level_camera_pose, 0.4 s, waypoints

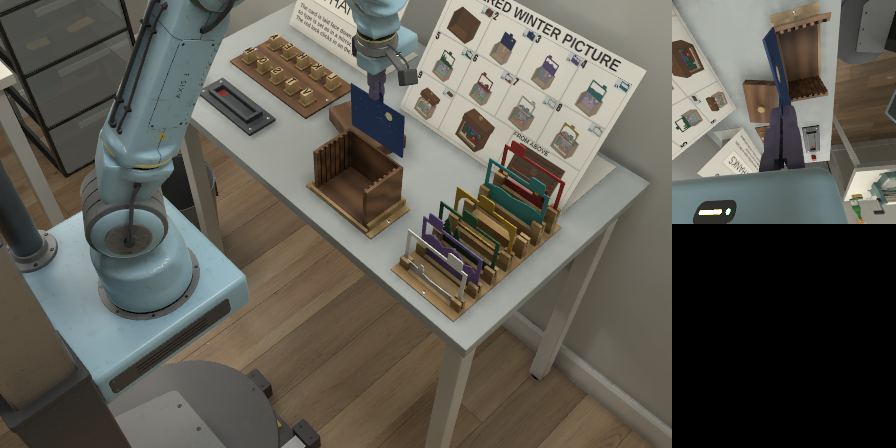R 58 793 951, 3 100 -4, -74 -1 -68, 1. Camera 1040, -1 77 64, 100 1 0
R515698488503600496426499432001

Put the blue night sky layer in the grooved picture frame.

R513701489503600496426499432000
